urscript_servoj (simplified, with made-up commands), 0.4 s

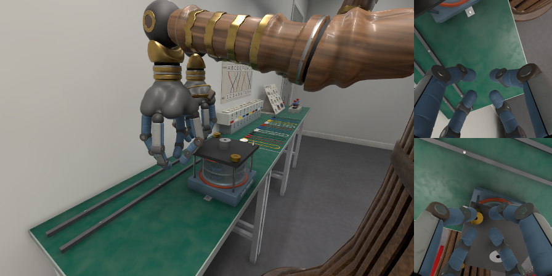R joints -35 9 -1 91 0 -100 152, 512 65 994, 0 0 -100, -45 -89 0, 35, tips 0 -28 178, 28 -1 179, 0 27 178, -28 0 179. L joints -14 -11 12 113 2 -103 23, 453 244 1003, 0 0 -100, -94 -34 0, 38, tips 0 29 179, 29 -1 179, 0 -29 179, -29 0 179. Torso joints 707. Camera 155 545 1205, 51 -79 -34, -84 -55 1
right: servoj([-0.6071, 0.1589, -0.0127, 1.5823, 0.0010, -1.7369, 2.6563])
right: rq_move(210)
right: set_thumb([0.000, -0.028, 0.178])
right: set_index([0.028, -0.001, 0.179])
right: set_middle([0.000, 0.027, 0.178])
right: set_ring([-0.028, 0.000, 0.179])
left: servoj([-0.2425, -0.1909, 0.2047, 1.9785, 0.0342, -1.7892, 0.3992])
left: rq_move(205)
left: set_thumb([0.000, 0.029, 0.179])
left: set_index([0.029, -0.001, 0.179])
left: set_middle([0.000, -0.029, 0.179])
left: set_ring([-0.029, 0.000, 0.179])
set_torso([0.707])

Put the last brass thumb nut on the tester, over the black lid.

right: servoj([-0.4909, 0.0956, 0.0328, 1.6846, -0.0024, -1.7749, 2.2851])
right: rq_move(205)
right: set_thumb([0.000, -0.029, 0.179])
right: set_index([0.029, 0.000, 0.179])
right: set_middle([0.000, 0.028, 0.179])
right: set_ring([-0.029, 0.000, 0.179])
left: servoj([-0.1989, -0.1431, 0.0767, 1.9409, 0.0131, -1.8002, 1.1578])
left: rq_move(204)
left: set_index([0.029, 0.000, 0.179])
left: set_middle([-0.001, -0.029, 0.179])
left: set_ring([-0.030, 0.000, 0.179])
